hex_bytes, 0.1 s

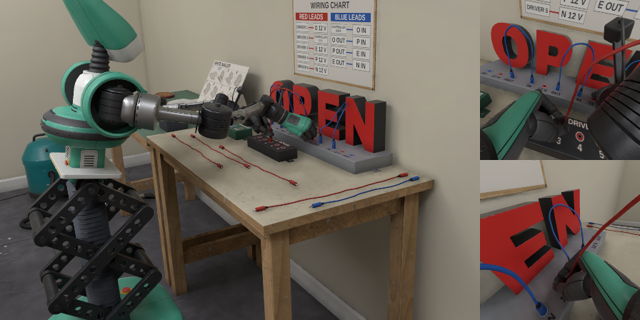R 241 511 1816, 49 71 50, 72 0 -70, 0, tips 16 41 124, 17 51 125, 6 44 66, -9 40 58, -21 40 53. L 84 506 1849, 59 70 -41, -57 0 -82, 0, tips 18 -35 126, 18 -50 125, 7 -45 63, -10 -43 56, -22 -42 51. Base. Camera 578, -2 31 95, 100 6 0

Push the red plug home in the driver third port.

800800800800800800FFF800800800800800800800800800800800800800800800800800800800800800FFF800800800800800800800800800800800800800800800800800800
